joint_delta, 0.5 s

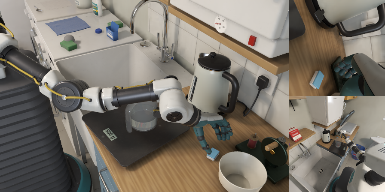R joints 48 47 48 45 -55 -64, 565 -699 967, 22 -51 -83, 94 34 3, 58, tips 15 11 124, 21 83 126, 4 83 125, -13 83 122, -27 86 109. Torso joints 352. Camera 93 -1108 1605, 37 70 -61, 88 -47 0

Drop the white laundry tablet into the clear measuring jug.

R480512466625542345501t500499500i500500500m500501500r500501500l500500500
